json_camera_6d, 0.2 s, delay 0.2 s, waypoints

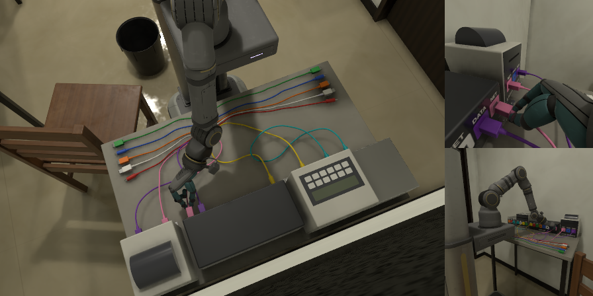R -95 156 931, 23 85 47, -95 30 -6, 0, tips 11 32 104, 13 46 106, 5 37 58. Base. Camera 974, -5 -35 -94
{"arm": {"position": [-0.095, 0.156, 0.931], "rotation": [0.191, 0.436, -0.880, -0.953, 0.296, -0.060], "gripper": 0.000, "thumb": [0.011, 0.032, 0.104], "index": [0.013, 0.046, 0.106], "middle": [0.005, 0.037, 0.058]}, "base": [0.000, 0.000, 0.000]}

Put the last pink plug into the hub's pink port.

{"arm": {"position": [-0.088, 0.166, 0.927], "rotation": [0.200, 0.427, -0.882, -0.949, 0.308, -0.066], "gripper": 0.000, "thumb": [0.014, 0.041, 0.101], "index": [0.015, 0.032, 0.101], "middle": [0.005, 0.037, 0.055]}, "base": [0.000, 0.000, 0.001]}
